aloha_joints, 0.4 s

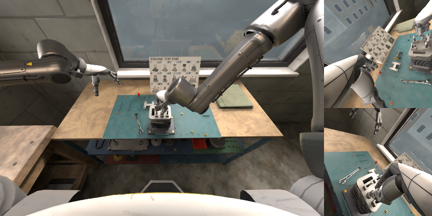R joints 116 40 -129 137 26 -48 125, 492 3 224, 0 -1 -100, 89 46 0, 1, tips 16 37 134, 17 61 136, 7 47 73, -11 43 65. L joints 74 89 -76 129 77 -44 30, 580 285 298, 0 0 -100, -81 58 0, 104, tips 8 13 132, 25 -115 134, 7 -115 134, -11 -116 130. Torso joints 826. Base. Head 0 50. Camera 132 2 670, 64 0 -77, 0 -100 0
[1.294, 1.545, -1.325, 2.259, 1.342, -0.772, 0.526, 1.00, 0.008, 0.013, 0.132, 0.025, -0.115, 0.134, 0.007, -0.115, 0.134, -0.011, -0.116, 0.130, 2.021, 0.697, -2.253, 2.387, 0.448, -0.845, 2.181, 0.01, 0.016, 0.037, 0.134, 0.017, 0.061, 0.136, 0.007, 0.047, 0.073, -0.011, 0.043, 0.065, 0.826, 0.000, 0.000, 0.000, -0.001, 0.873]

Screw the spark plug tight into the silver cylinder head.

[1.291, 1.548, -1.326, 2.257, 1.344, -0.769, 0.520, 1.00, 0.008, 0.013, 0.132, 0.025, -0.115, 0.134, 0.007, -0.115, 0.134, -0.011, -0.116, 0.130, 1.968, 0.809, -2.306, 2.098, 0.081, 0.029, 1.574, 0.06, 0.015, 0.034, 0.133, 0.016, 0.065, 0.135, 0.007, 0.047, 0.073, -0.011, 0.043, 0.065, 0.826, 0.000, 0.000, 0.000, -0.001, 0.873]
